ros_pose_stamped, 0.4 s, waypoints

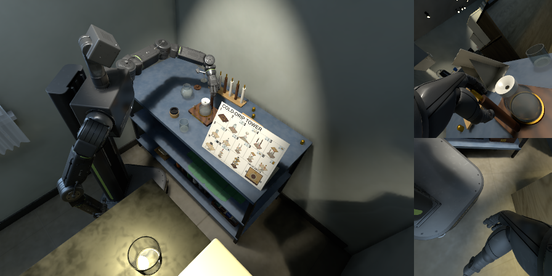R -49 -298 440, -62 8 -78, 78 0 -62, 81, tips 13 -10 103, 18 89 104, 3 90 105, -11 90 102, -24 88 86. L 515 388 921, 12 -29 -95, -35 88 -31, 32, tips 13 -17 105, 20 -62 105, 6 -62 105, -9 -34 55, -18 -33 50. Base. Camera 559 -795 1952, -3 63 -78, 99 10 4
right_pose: {position: {x: -0.0486, y: -0.2984, z: 0.4396}, orientation: {x: -0.678, y: -0.656, z: 0.205, w: 0.260}}
right_gripper: {position: 0.0806}
right_thumb: {thumb_x: 0.0126, thumb_y: -0.0104, thumb_z: 0.1033}
right_index: {index_x: 0.0177, index_y: 0.0890, index_z: 0.1043}
right_middle: {middle_x: 0.0033, middle_y: 0.0897, middle_z: 0.1053}
right_ring: {ring_x: -0.0105, ring_y: 0.0899, ring_z: 0.1022}
right_little: {little_x: -0.0237, little_y: 0.0879, little_z: 0.0857}
left_pose: {position: {x: 0.5153, y: 0.3883, z: 0.9214}, orientation: {x: -0.186, y: 0.970, z: -0.153, w: 0.031}}
left_gripper: {position: 0.0322}
left_thumb: {thumb_x: 0.0126, thumb_y: -0.0167, thumb_z: 0.1045}
left_index: {index_x: 0.0199, index_y: -0.0615, index_z: 0.1045}
left_middle: {middle_x: 0.0056, middle_y: -0.0616, middle_z: 0.1051}
left_ring: {ring_x: -0.0086, ring_y: -0.0341, ring_z: 0.0554}
left_little: {little_x: -0.0181, little_y: -0.0327, little_z: 0.0499}
base: {forward: 0.0000, left: 0.0000, turn_left: 0.000}

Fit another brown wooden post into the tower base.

right_pose: {position: {x: -0.0484, y: -0.2982, z: 0.4395}, orientation: {x: -0.678, y: -0.656, z: 0.205, w: 0.260}}
right_thumb: {thumb_x: 0.0125, thumb_y: -0.0103, thumb_z: 0.1033}
right_ring: {ring_x: -0.0106, ring_y: 0.0899, ring_z: 0.1022}
left_pose: {position: {x: 0.5172, y: 0.3927, z: 0.9807}, orientation: {x: -0.206, y: 0.966, z: -0.152, w: 0.029}}
left_gripper: {position: 0.0321}
left_thumb: {thumb_x: 0.0128, thumb_y: -0.0165, thumb_z: 0.1045}
left_index: {index_x: 0.0199, index_y: -0.0615, index_z: 0.1055}
left_ring: {ring_x: -0.0087, ring_y: -0.0341, ring_z: 0.0554}
left_little: {little_x: -0.0179, little_y: -0.0327, little_z: 0.0500}
